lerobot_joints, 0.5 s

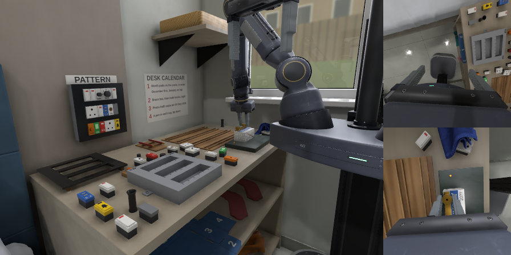R joints 50 20 -53 129 23 13 45, -24 -501 874, -25 -8 -96, -32 95 0, 24. L joints -42 36 -5 73 -13 84 41, 444 -34 1147, 0 0 -100, 0 -100 0, 110. Torso joints 552. Base. Camera 777 249 1093, -53 -82 -21, -84 54 -3
{"right_j1.pos": 50.0, "right_j2.pos": 20.2, "right_j3.pos": -53.3, "right_j4.pos": 128.8, "right_j5.pos": 23.4, "right_j6.pos": 12.8, "right_j7.pos": 44.6, "right_grip.pos": 22, "left_j1.pos": -42.2, "left_j2.pos": 36.3, "left_j3.pos": -5.1, "left_j4.pos": 72.9, "left_j5.pos": -12.8, "left_j6.pos": 83.7, "left_j7.pos": 40.6, "left_grip.pos": 100, "t1.pos": 552.0, "forward.pos": 0.0, "left.pos": 0.0, "turn_left.pos": 0.0}

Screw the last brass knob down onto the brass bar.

{"right_j1.pos": 57.7, "right_j2.pos": 18.4, "right_j3.pos": -47.1, "right_j4.pos": 127.5, "right_j5.pos": 25.4, "right_j6.pos": 15.7, "right_j7.pos": 40.1, "right_grip.pos": 35, "left_j1.pos": -42.2, "left_j2.pos": 36.2, "left_j3.pos": -5.1, "left_j4.pos": 72.9, "left_j5.pos": -12.8, "left_j6.pos": 83.7, "left_j7.pos": 40.6, "left_grip.pos": 100, "t1.pos": 552.1, "forward.pos": 0.0, "left.pos": -0.1, "turn_left.pos": 0.0}
